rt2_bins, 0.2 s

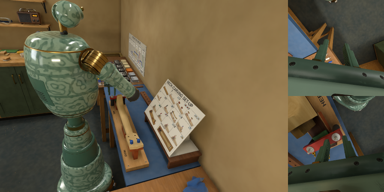R 303 -68 1002, 1 0 -100, -63 78 0, 32. L 299 307 1077, 0 0 -100, -21 98 0, 37. Base. Camera -469 -875 1656, 72 47 -51, 58 -81 8

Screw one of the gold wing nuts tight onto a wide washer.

0 142 130 133 128 128 132 181 128 128 128 128 128 128 168 128 128 128
